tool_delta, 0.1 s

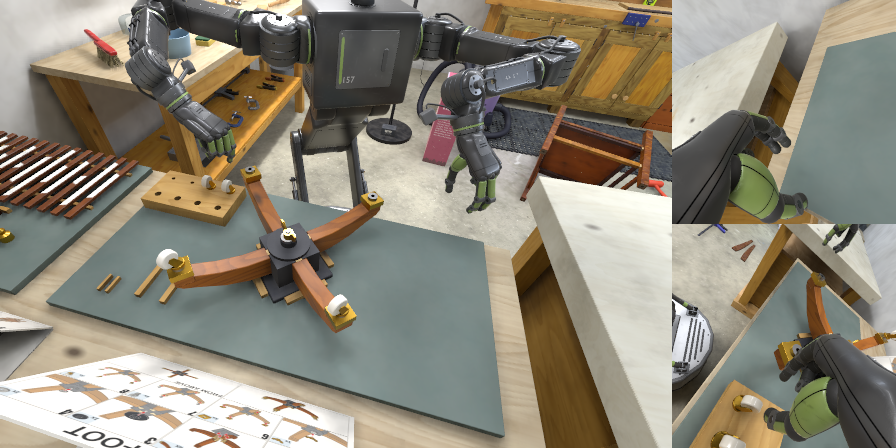R -257 463 663, 1 100 0, 97 -1 -24, 21, tips 15 22 125, 15 72 126, 7 44 74, -10 40 66, -22 39 59. L 311 442 529, 0 100 0, -51 0 86, 56, tips 15 -12 125, 24 -82 125, 7 -83 125, -10 -40 66, -21 -39 59. Base. Camera 1385, 5 72 69, 100 -7 0

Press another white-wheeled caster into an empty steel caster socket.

R507497543500500499501t500500500i500500500m500500500r500500500l500500500 L501499500500500500501t500500500i500499500m500500500r500500500l500500499 B500500500
